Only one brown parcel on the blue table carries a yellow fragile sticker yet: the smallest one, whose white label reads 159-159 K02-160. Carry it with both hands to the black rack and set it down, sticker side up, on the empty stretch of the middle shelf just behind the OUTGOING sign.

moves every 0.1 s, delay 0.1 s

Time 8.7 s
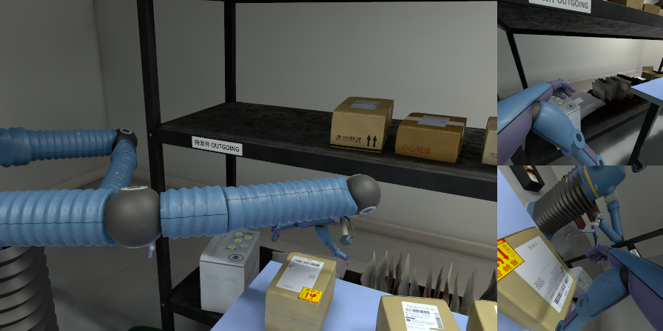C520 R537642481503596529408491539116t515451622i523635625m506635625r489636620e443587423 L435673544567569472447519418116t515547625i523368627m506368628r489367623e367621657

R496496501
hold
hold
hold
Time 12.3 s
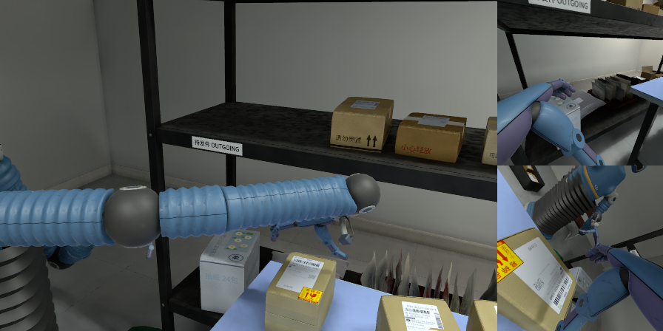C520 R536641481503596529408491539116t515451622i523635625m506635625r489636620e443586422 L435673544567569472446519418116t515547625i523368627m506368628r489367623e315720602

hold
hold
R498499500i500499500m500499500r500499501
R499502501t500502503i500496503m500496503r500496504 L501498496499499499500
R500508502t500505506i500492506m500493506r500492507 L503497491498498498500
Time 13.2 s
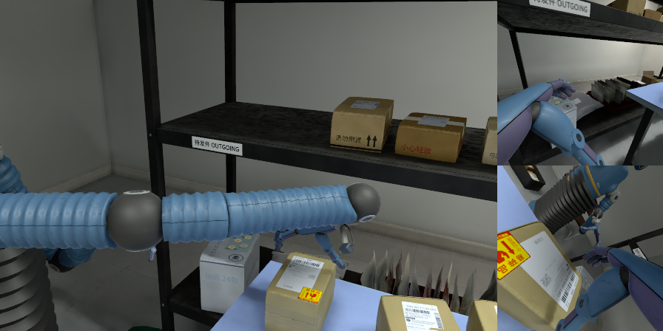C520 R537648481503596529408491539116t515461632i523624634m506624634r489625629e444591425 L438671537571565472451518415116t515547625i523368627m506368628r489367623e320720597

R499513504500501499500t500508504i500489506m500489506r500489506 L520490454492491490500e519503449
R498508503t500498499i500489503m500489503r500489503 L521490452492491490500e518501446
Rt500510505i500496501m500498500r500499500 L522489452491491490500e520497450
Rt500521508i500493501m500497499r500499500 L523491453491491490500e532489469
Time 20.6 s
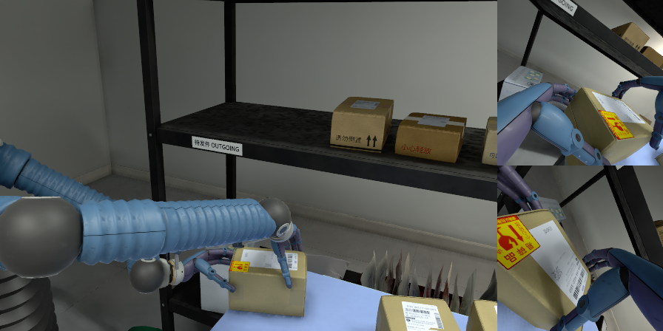C520 R525652483529596505513491599116t514471638i522612641m505612641r489613637e422569377 L489660487596526488487500401116t513527639i522387641m506387641r489386637e390667581

R494471505 L498471506e508485501
R495477504 L499477505e505492498
R496484502 L500484504e503495497
R497491501t503521507m501491502r501494501 L501492503
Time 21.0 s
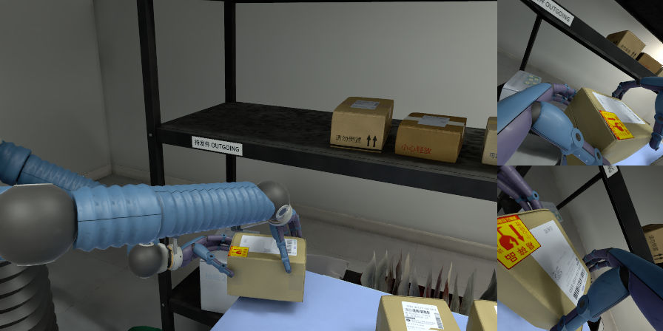C520 R524643484529596505513491599116t513471638i522612641m505612641r489613637e421566378 L488651488596526488487500401116t514528638i522387641m506387641r489386637e392662582

hold
Lt506471508m500509501
R496497501500500500500
hold
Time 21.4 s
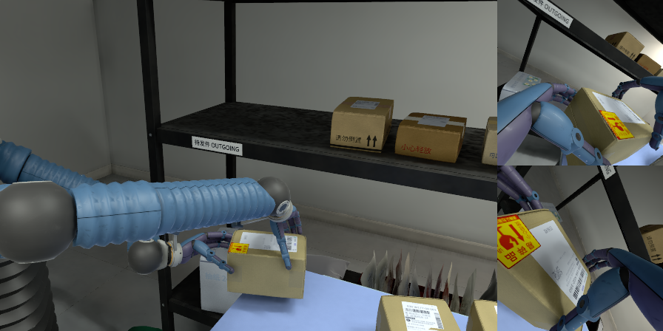C520 R524642484529596505513491599116t514471638i522612641m505612642r489613637e421565378 L488650489596526487487500401116t515527639i523387641m506387641r489387637e392662583

hold
R497495500 L501495501
R497490500e502505499 L501491501e500494494
R496483500e501501498 L501484502e499487495
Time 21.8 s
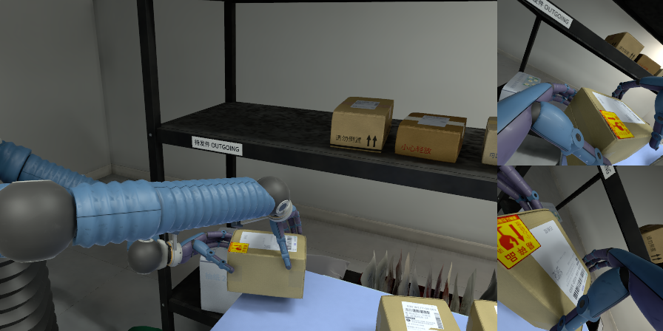C520 R524641484528596504513491599116t514471638i522612641m505612642r489613637e421565377 L488649489596526488487500401116t515527639i523387641m506387641r489387637e392661582

R496476501e501494499 L501477502e498480495
R496473501e501490500 L500475502e498477494
R497471500e500488500 L501472502e498475493
R497471500e500487500 L501472502e498475493
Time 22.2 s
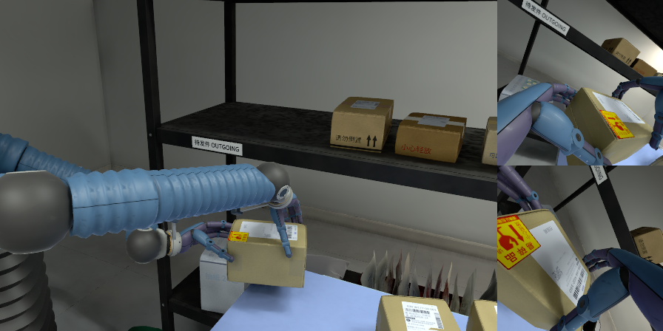C520 R524632484529596505513491599116t514471638i522612641m505612642r489613637e420561377 L488640489596525488487501401116t515527639i523387641m506387641r489387637e392654583

R497473500e500487500 L501473502e498476493
R497476500e501488500 L501476502e498477494
R497477500e501488500 L501477502e498478494
R497478501e501488501 L501478502e498479494
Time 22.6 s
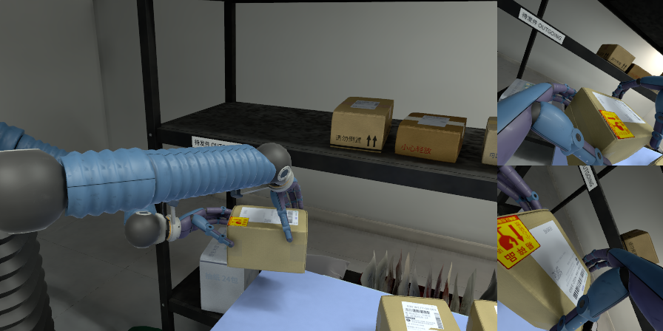C520 R524622484529596504513491599116t514471638i522612641m505612642r489613637e419553377 L488630489596526488487501401116t515527639i523387641m506387641r489387637e391643582

R496479501e501488501 L501479502e498480494
R496478500e501489500 L501478502e498480493
R497478500e501489500 L501478502e498479493
R497477500e501488501 L501477502e498478494
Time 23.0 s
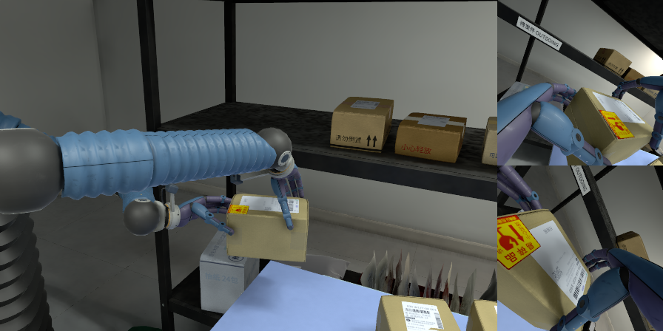C520 R524614484529596505513491599116t514471638i522612641m505612642r489613637e419546377 L488622489596526488487500401116t515527639i523387641m506387641r489387637e390634582

R496477501e501487501 L501478502e499478494
R496478501e501488500 L501478502e499479494
R496478500t504521507i500482503r500494501e502489500 L501478502e499480494
R497478500e502489500 L501479502e499480494
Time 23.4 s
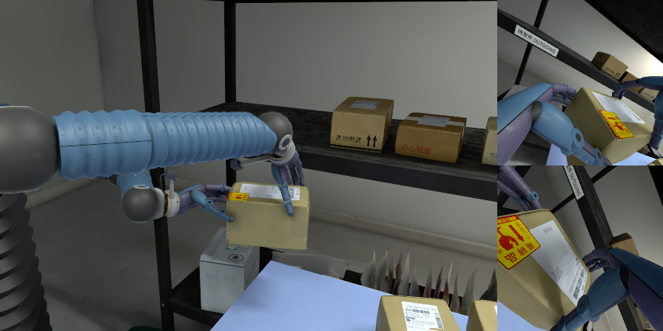C520 R524605484529596504513491599116t513471638i522612641m505612642r489613637e419539377 L488613489596526488487500401116t515527639i522387641m505387641r489387637e389624582

R497479501e502490500 L501479502e499480494
R496479501e502490500 L501479502e499480494
R496477500e502491499 L501478502e499480493
R496479500e502492499 L501479502e499480493
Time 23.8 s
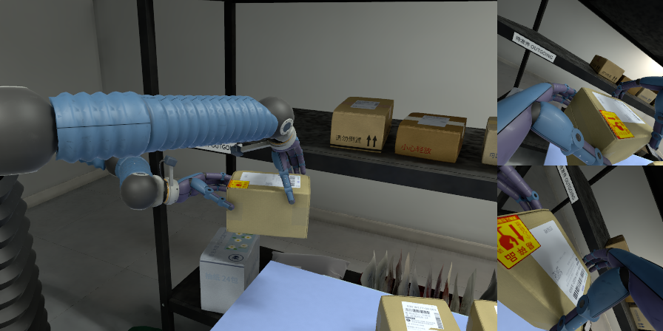C520 R524597484529596505513491599116t514471638i522611641m505612642r488612637e419533377 L488605489596526488487500401116t515527639i522387641m505387641r489387637e389615582

R496483500e503493500 L501483502e499481494
R496489501e503501500 L501489502e499488495
Re502509499
L501498502
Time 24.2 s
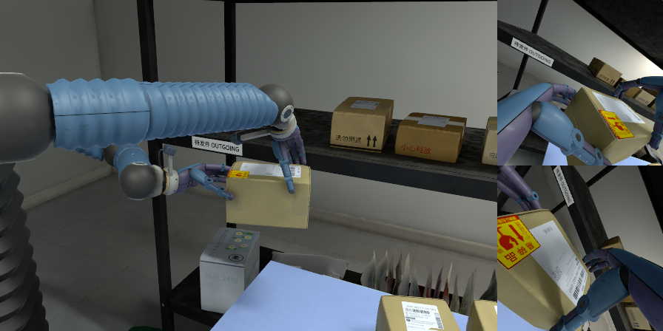C520 R524592484529596505513491599116t514471638i522611641m505612642r488612637e419529376 L488600489596526487487500401116t515527639i522387641m505387641r489387637e388607582

hold
hold
Lt504473508i499517503
hold
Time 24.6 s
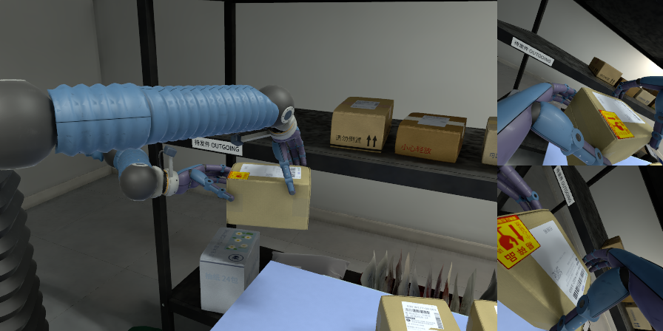C520 R524592484528596505513491599116t514471638i522611641m505612642r488612637e419530376 L488600489596526488487500401116t515527639i522387641m505387641r489387637e388608582

R495496502 L499496503
R493496504 L497496505
R489496507 L493496509
R483496512 L488496514
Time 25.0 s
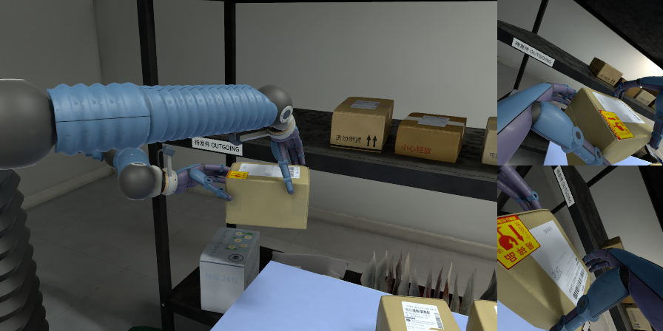C520 R523592485528596505513491599116t514471638i522611641m505612642r488612637e419530376 L487600489596526487487500401116t514529638i522387641m505387641r489387637e388608583

R478495518 L482495520e487522508
R473494524 L478495525e478536508
R468493530 L473495531500499500500e469546509
R465492536500501500500 L470493537e463550509
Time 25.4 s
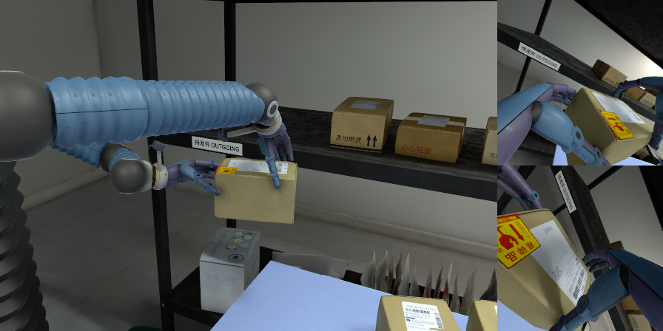C520 R515592493529596505513491599116t514471638i522611641m505612642r488612637e419528376 L479600497596526487486500401116t514529638i522388641m505387641r489387637e382616588

R464491540 L469492542e464541516
R464491543 L470492545e472524527
R468489543 L473489544499499499500e479510533
R472489540 L476489542e482504533
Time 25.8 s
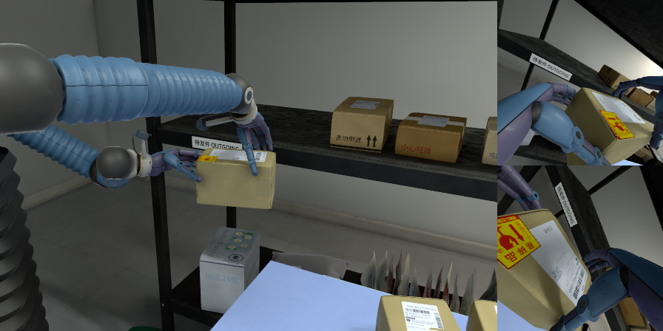C520 R502589509529596504514491599116t514471638i522611641m505612642r488612637e420521381 L466597514596526486486500401116t514529638i522388641m505387641r489387637e368631598

R476489536500501500500 L481490538
R479489531t502522507m499491500r502495501e506485521 L484490533e480513515
R483490525e505489518 L488491527t505470509i500515503r501503500e477523501
R486491521e505493515 L491492522e478525493
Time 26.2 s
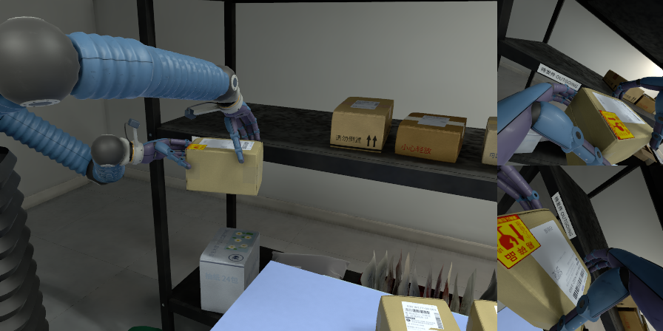C520 R493586524529596504515492599116t514471638i522612641m505612641r489613637e423512391 L458594529595526485485500401116t514529638i522388641m505387641r489387637e357637611

R490493515e504496512 L494493516e484518494
R492494510 L496495512e492509498
R494496506 L498496507e498503499
L500496505e500501498
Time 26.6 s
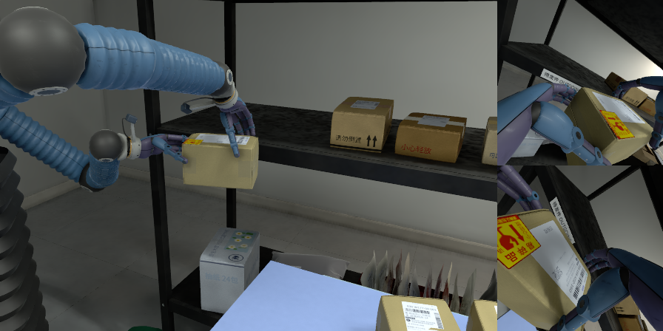C520 R491585529529596504515492599116t514472638i522612641m505612641r489613637e424511395 L456593534596526485485500401116t515528638i523387641m506387641r489386636e352641610

hold
hold
hold
Le501503494
Le494514483
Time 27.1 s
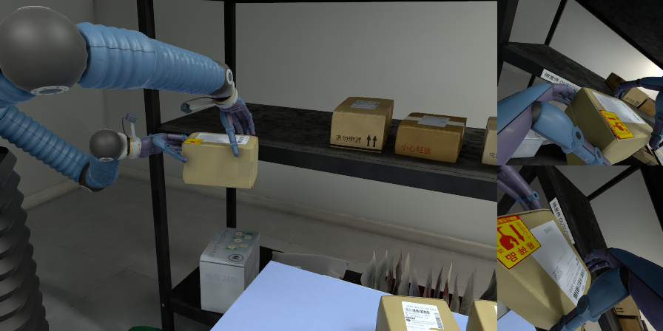C520 R491585529529596504515491599116t514472638i522612641m505613641r489613637e424510395 L456593534596526486485500401116t515528638i523387641m506387641r489386636e352641610

Le487525471
Le483529463
Le482529461
Lt506471508i499516503m499509501r500502500e482527459
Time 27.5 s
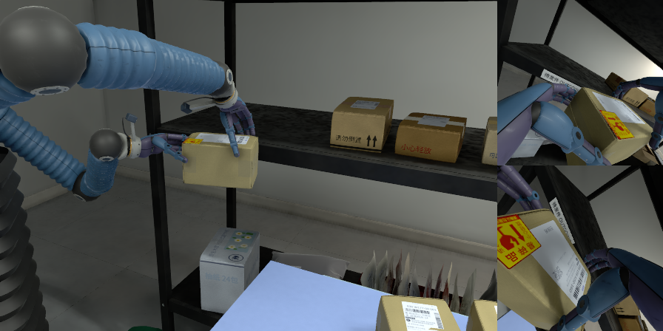C520 R491585529529596504515491599116t514472638i522612641m504613641r489613637e424510395 L456592534595526485485500401116t515528638i523387641m506387641r489386636e347649602

Ri500481504m501491501r501494501 Le481525457
Le481523455
Le481521453
Le486515461
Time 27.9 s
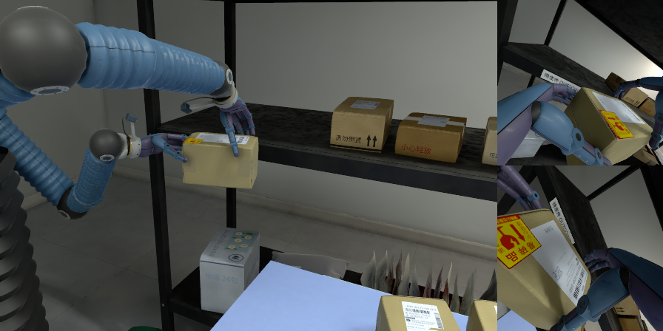C520 R491585529529596504515492599116t514472638i522612642m505613642r489613637e424510395 L456592534595526485485500401116t515527639i522387641m505387641r489386636e337662581

hold
hold
hold
R496494502 L500495503e506497501
